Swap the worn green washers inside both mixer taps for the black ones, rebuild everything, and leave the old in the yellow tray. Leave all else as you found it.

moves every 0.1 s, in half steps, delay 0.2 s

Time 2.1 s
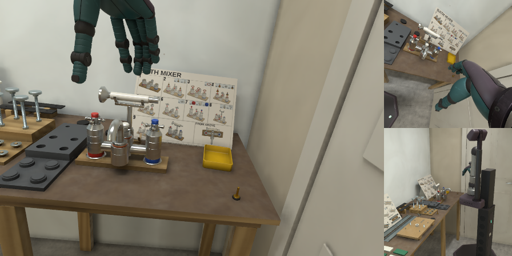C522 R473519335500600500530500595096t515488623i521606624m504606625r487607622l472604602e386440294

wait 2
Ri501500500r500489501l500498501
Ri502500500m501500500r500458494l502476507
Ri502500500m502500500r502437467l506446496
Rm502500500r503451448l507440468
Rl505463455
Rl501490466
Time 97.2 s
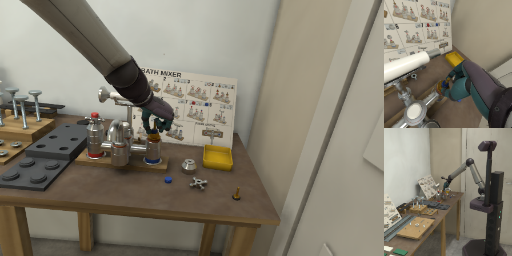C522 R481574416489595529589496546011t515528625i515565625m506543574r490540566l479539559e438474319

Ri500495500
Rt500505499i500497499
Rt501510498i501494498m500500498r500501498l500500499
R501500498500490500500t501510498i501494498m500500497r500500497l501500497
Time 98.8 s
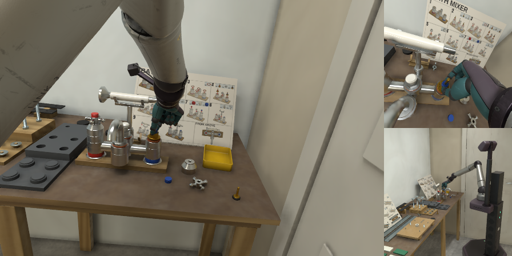C522 R482574417471595507515498599007t515530624i516560625m506544564r490541557l478541552e492491305

R502492501i502484494m500500499r500501499l500500499
R500492500502482501500
hold
Rt501515496i502487496r500501499
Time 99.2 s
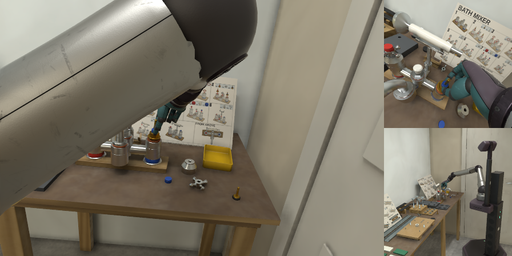C522 R482573417469595499488497599007t515530624i516559625m506545563r490542556l478542551e502502305

Rt501510498i501492498
Rt501508498i501493498
Rr499500500
Rm500500501
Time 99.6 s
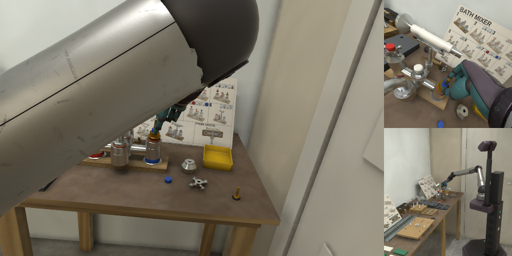C522 R482573417469595499487497599007t515530624i516560625m506545563r490543556l478542551e502502305

Rr500500501l501500501
hold
R498496499
hold
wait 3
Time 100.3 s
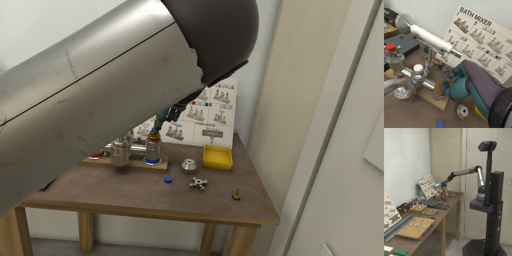C522 R482573417469595499487497599007t515530624i516560625m507545564r490543557l479542552e502502305

hold
hold
R499474497
R499450497
R504436501t501509498i501491498
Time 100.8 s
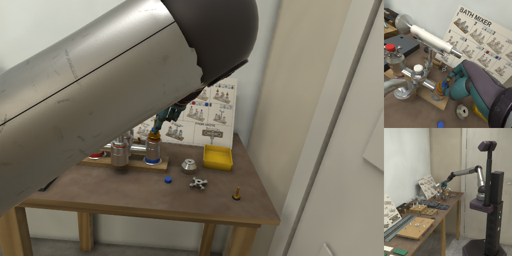C522 R482572417469595499487497599007t515530624i516560625m507545564r490543557l479542552e502502305

R514444509t501508498i501492498
R542486525t501510497i501490497
R567530543t502512497i502489496m500500499r500500499
R590568557t502513496i502487495l500500499
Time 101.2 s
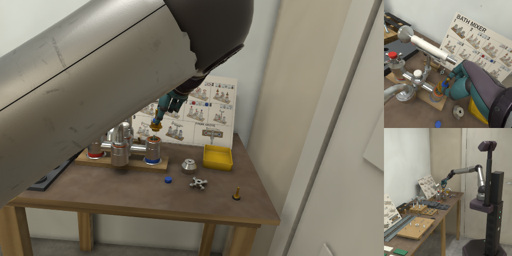C522 R484564418469595499487496599007t515530624i515560626m507545564r490543557l479542552e500500305

R599586563t502515496i503486495
R597596562t502517495i503484494
R592602558
R572604547
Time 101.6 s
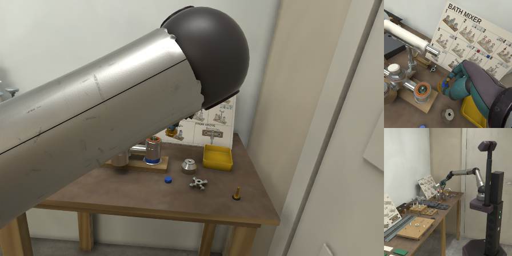C522 R498575428469595499487497599007t515530624i516560625m507545563r490543556l478542551e504514316

R550600533
R528584516
R513564507e507552515
R504538501e507534505
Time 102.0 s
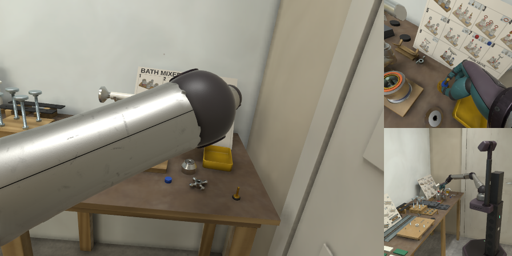C522 R508591434469595499486497599007t515530624i516560625m507545563r490543556l478542551e505528325

Re504518501
hold
hold
hold
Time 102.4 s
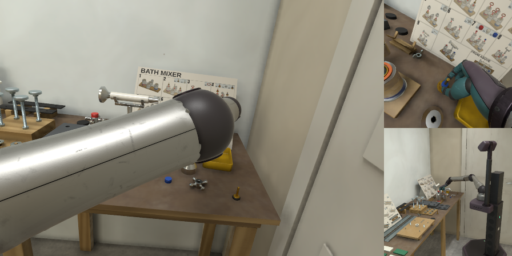C522 R508596435469595499487497599007t515531624i516560625m507545563r490543556l478542551e506532325

Rt501509498i501492498
Rt500499500i500499500
Rt500498500i500502500
Rt500496500i500504500
R499500497t500492500i500510500m500500502r500499502l500499501
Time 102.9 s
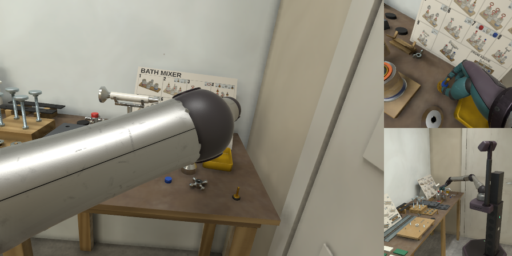C522 R508596435469595499487497599008t515529625i516561626m507545563r490543556l478542551e506532325

Ri499509500m500497504r500497503l500498505
Rt500497500m500498508r500498506l500499504
Ri499501500m500499507r500499504l501498504
Rm500501506r500500503l501499504
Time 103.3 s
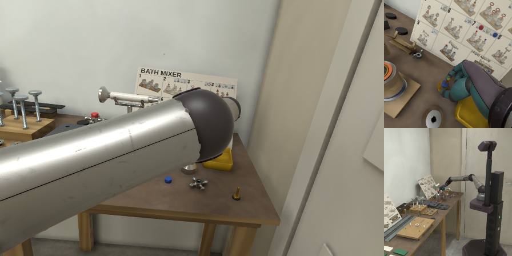C522 R508597435469595499487497599020t515522625i516571626m507543566r490540558l478540554e506532325

Rm500501504r500500502l501500504
R498480499r500500502
R498448499r500500502
R495416496r500500502l500500501
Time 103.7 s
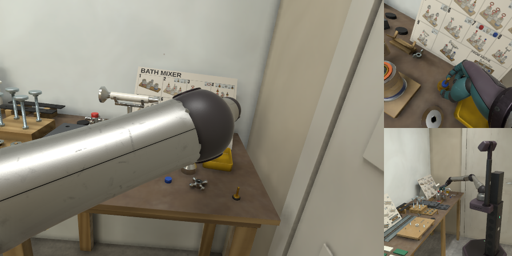C522 R508597435469595499487497599019t515523625i515571626m507543573r490540563l479539558e506532325

R485400488500502500500r500500502
R463402474501508498500
R429418454501516496500
R402434435502522494500
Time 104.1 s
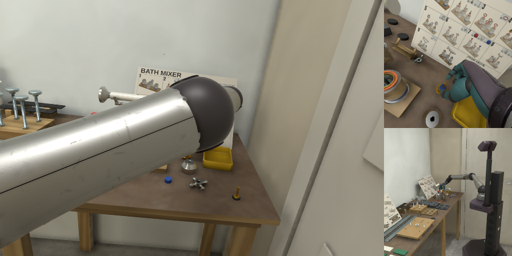C522 R508585434469595499487496599019t515523625i515571626m507543574r490540565l479539560e505524322

R385444423500524494500
R386454421499524496500
R396466427499522496500
R421480442499518497500
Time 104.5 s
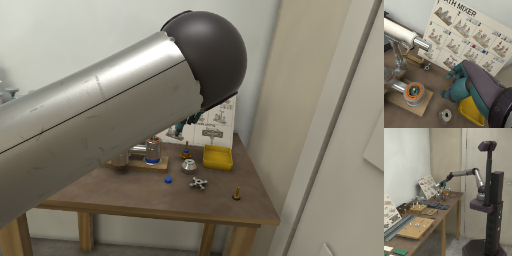C522 R493574425472596504498496600019t515523625i515571626m507543574r490540566l479539560e500502309

R451488464
hold
hold
hold
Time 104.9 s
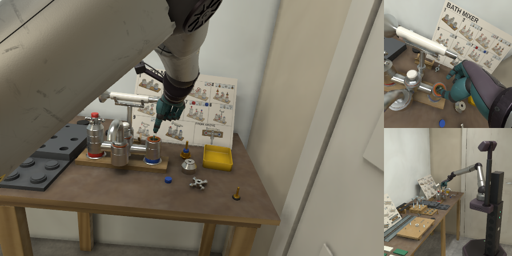C522 R482571417474596506508496600019t515523625i515571626m507543574r490540566l479539560e493491304

hold
R498508499t500506500i500493500
R498516499
R498524499t500505500i500493500
R499524497t500505500i500495500
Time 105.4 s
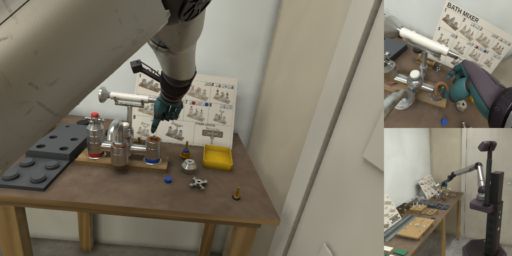C522 R481571417474596506508496600015t515526625i515567626m507543574r490540566l479539560e493491304

R499524497t500504500
R499522497t500503499i501495499
R499518497t500502500i500499500
R499514497
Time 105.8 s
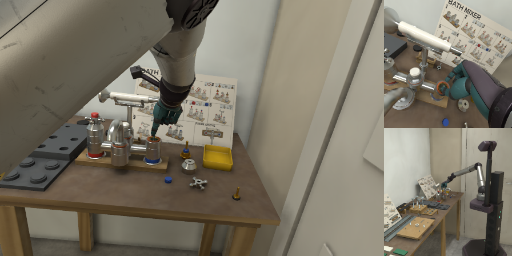C522 R481575417474596505508496600006t515531625i515561626m507543574r490540566l479539560e494492305

R499510497
R499508497
hold
hold
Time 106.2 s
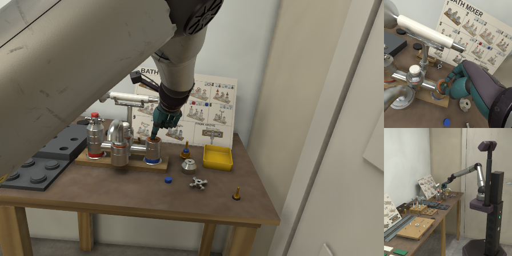C522 R481577417474596505508496600004t515533625i515560626m507543574r490540566l479539560e494493305

hold
hold
Rt500505500i501493500
hold
Rt500505500i501492499
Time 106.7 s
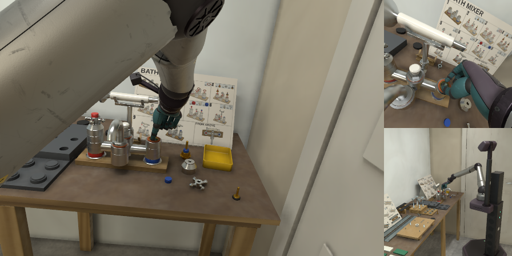C522 R481578417474596505508496600004t515533625i515560626m507543574r490540566l479539560e494493306

Rt500505500i501495499
R499488497t500505498i501494498
R499466497t501509497i502490497m500500497r500501498l500500498e497492490
R504444501t501511496i502488496r500500497e492486487
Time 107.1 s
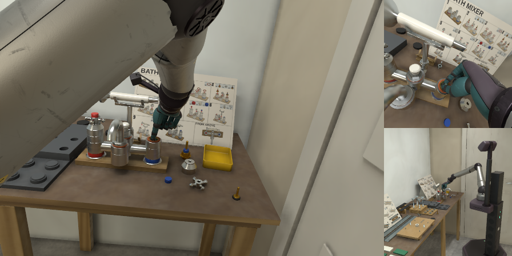C522 R481578417474596505508496600000t515537625i516554626m507543574r490540566l479539560e494493305

R515428505501502498500t501511496m500500497l501500497e490484486
R539442516500510500500t501512496i502487496m500500497r500500497
R572474532500520500500m500500497r500500497l501501498
R599510544500528500500m500500497l500500498
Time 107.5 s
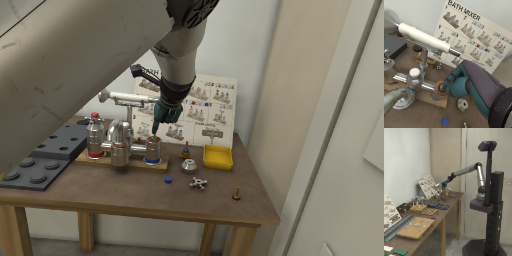C522 R482570417474597506508496600000t515538624i517553626m507544571r491540563l479539557e493491303

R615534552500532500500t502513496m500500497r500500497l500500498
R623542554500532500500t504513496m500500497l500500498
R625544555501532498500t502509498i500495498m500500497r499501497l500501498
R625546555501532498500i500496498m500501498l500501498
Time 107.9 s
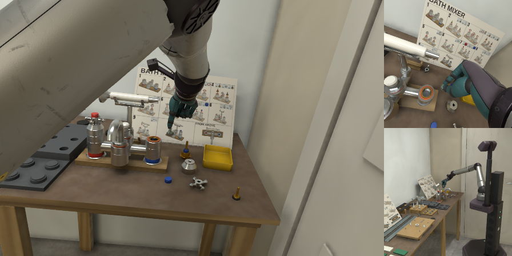C522 R497571424475596509522497597000t513541624i518546624m507544567r491540560l479540554e494496310

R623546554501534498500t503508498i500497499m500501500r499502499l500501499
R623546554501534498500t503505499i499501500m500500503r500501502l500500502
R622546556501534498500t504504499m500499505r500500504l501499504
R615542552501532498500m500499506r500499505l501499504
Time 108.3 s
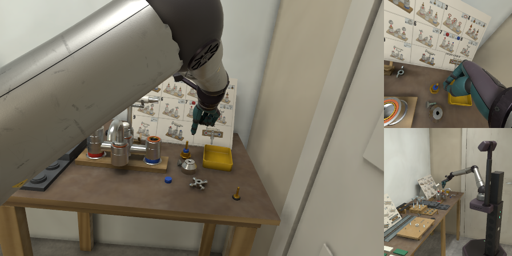C522 R517578433477596513539497592000t511540624i518548625m507544565r490542557l478541552e496505320

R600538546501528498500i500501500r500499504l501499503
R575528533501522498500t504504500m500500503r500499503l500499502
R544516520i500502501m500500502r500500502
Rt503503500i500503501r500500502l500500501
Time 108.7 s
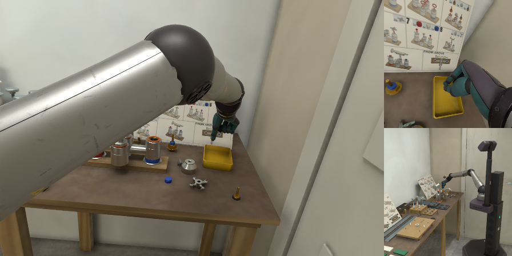C522 R534585442479596516553497585000t511539624i517548624m507543571r490540563l479540557e497518330

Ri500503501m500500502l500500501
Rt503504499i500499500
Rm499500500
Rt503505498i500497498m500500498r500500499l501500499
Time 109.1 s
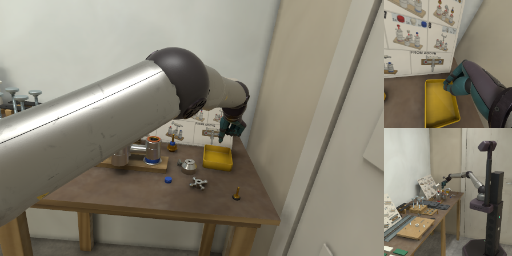C522 R538586443480597517556497582000t512540625i517551626m507543574r490540565l478539559e496521332

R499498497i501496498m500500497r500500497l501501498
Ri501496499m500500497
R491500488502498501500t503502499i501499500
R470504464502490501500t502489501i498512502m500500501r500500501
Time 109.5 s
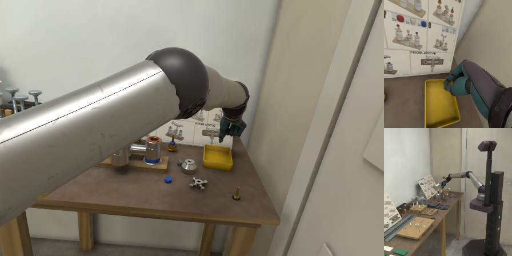C522 R538586443481597517557497582000t512541624i518551625m506543571r490540563l479540557e496520332

R446508436500484500500t502471502i498531502m500500503r500500502l500500502e520442433
R425508412500478500500t502465500i498535501m500500504e523428413
R411510398500474500500i499530498r500500502e521428404
R406512394500472500500l500499501e518436402
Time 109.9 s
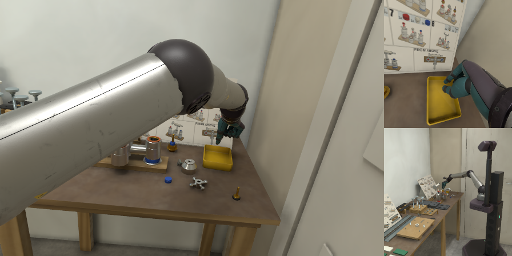C522 R534587438480597517552496585018t514523626i516568629m506543573r490540564l479540558e499513324

R407514397500474500500t500496499i499506498e516448408
R415514406500476500500e512460419
R430510422499480502500t500501500
R454506450499486502500
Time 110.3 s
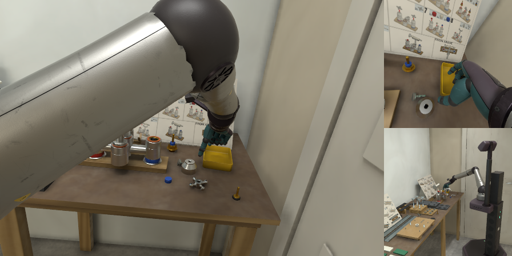C522 R520590422478597514540496591047t515504624i515589626m506543574r490540566l479539559e501504309

hold
hold
hold
R499498497
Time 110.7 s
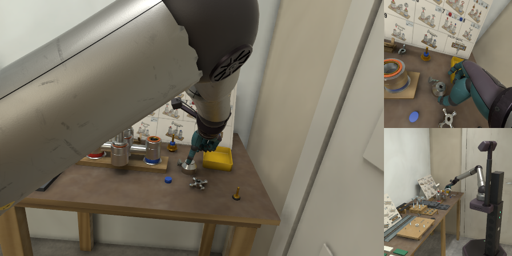C522 R513591414477597512533496594046t515505624i515589626m506543574r490540566l479539559e502502304

hold
R499504497t500501500
R496518499t500506500i500495500m500500499
R494532500t500501500i500501500m500501500
R491540501t500505500i500496500m500500499
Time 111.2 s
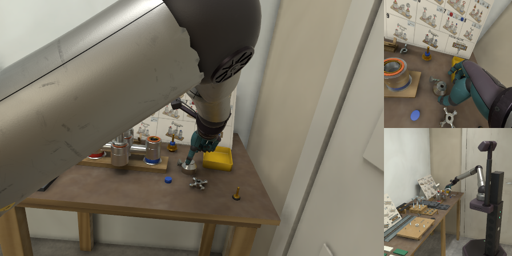C522 R513592414477596512533496594044t515507624i515588626m506543574r490540566l479539559e502502304

R491540501t500501500i500498500m500500501
R494536500t500503500m500499500
R496528499t500499500m500500501
R498520499
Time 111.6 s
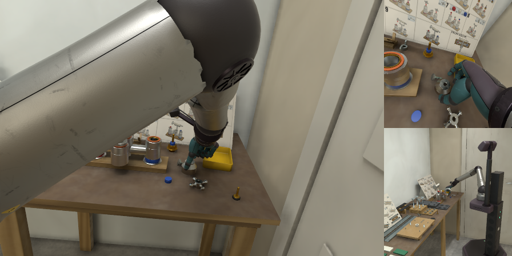C522 R512598414476596512533496594039t515510624i515585626m506543574r490540566l479539559e503505306

R498512499
hold
hold
hold
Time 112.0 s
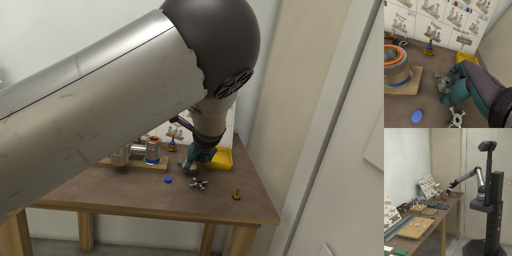C522 R511601414476596512533496594040t515509624i515585626m506543575r490540566l479539559e504506307

Rt500504500i500497500
Rt500505500i500496500
Ri500496500
Rt500504500i500495500
Rt500503500i500495500
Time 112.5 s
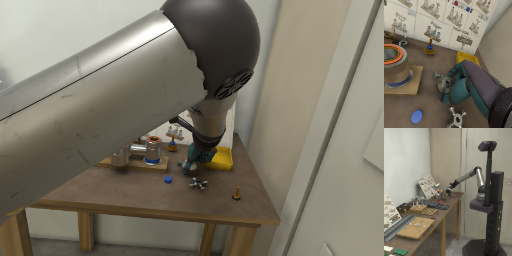C522 R511601414476596512533496594034t515513624i515581626m506543575r490540566l479539559e504506307

Rt500503500i500495500
Rt500499500i500494500
Ri500494500
Rt501505500i501495499m500500499
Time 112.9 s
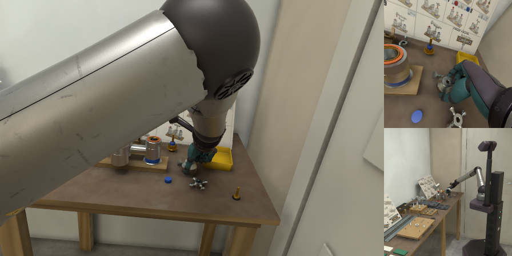C522 R511601414476596512533496594030t515515624i515576626m506543575r490540566l479539559e504506307

Rt501513498i501492498m500500497r500500498l500501498
R499496497t501519497i501487497r500500497l501500497
R498476495i501486497m500500497r500500497l501501497
R496450492i502484497m500500497r500500497l501501498
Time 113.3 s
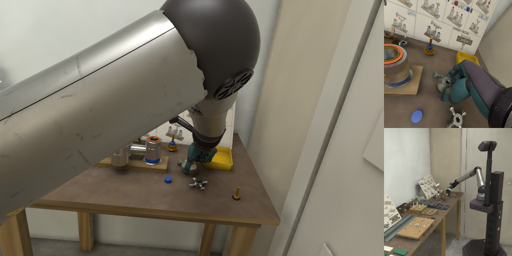C522 R511601414476596512533496594027t515517624i515575625m506544572r490540564l479539558e504506307

R489438483500510500500m500500497r500500497l501500498
R483440475500524500500m500500497r500500497l500500498
R475454463500538500500
R471466456500546500500m500500497r500501497l500500498
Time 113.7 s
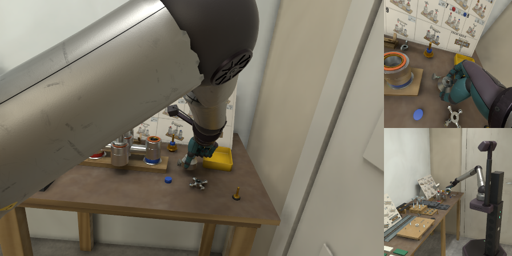C522 R510594412477596513537497593027t515517624i515574625m506544569r490540560l479540555e500499305

R467474448500550500500
R469478444501552498500m500500497l500501498
R467484444501552498500m500500497r499501498
R469486444501552498500
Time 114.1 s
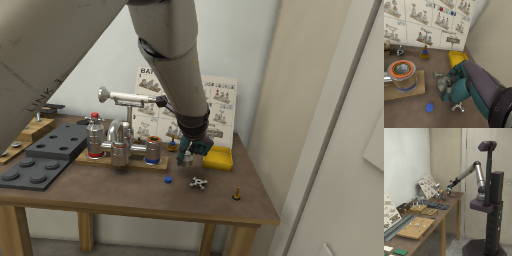C522 R506590406481596518559497581027t515517624i515574625m506544565r490541558l479540553e481484309

R469490444500550500500
R470492447500550500500m500501499r500502499l500501499
R470496447498548499500
R469500449498548499500
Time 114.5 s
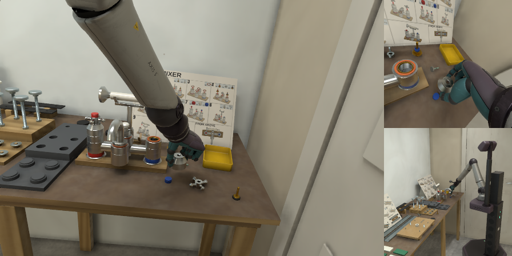C522 R501588397486596523579497561027t515517624i515574625m506544563r490542556l478541551e456475316

R467504448499550497500
R468508446499550497500
R467514448501552498500
R470518453501552498500
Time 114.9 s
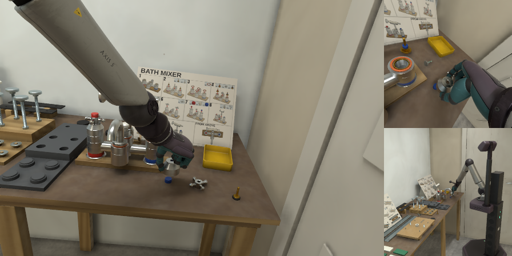C522 R496589389493597525592497538028t515517624i515574625m506545563r490543556l478542551e432476322

R474528459501546498500
R479540465499534497500
R486548474498520499500
R491552482
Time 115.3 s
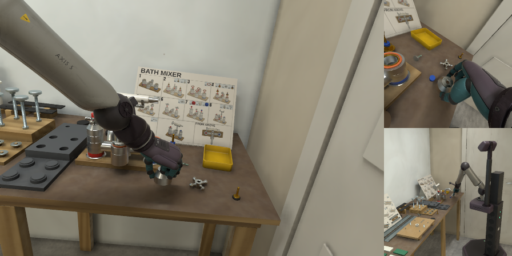C522 R492593383500596527599496514028t515517624i515574625m506545563r490543556l478542551e411484329

R497542490
hold
R501510498
hold
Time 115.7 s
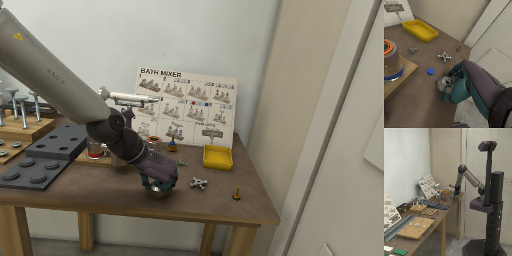C522 R491600381501597526599496510028t515517624i515574625m506545563r490543556l478542551e409489333

hold
Rt502517498
hold
hold
hold
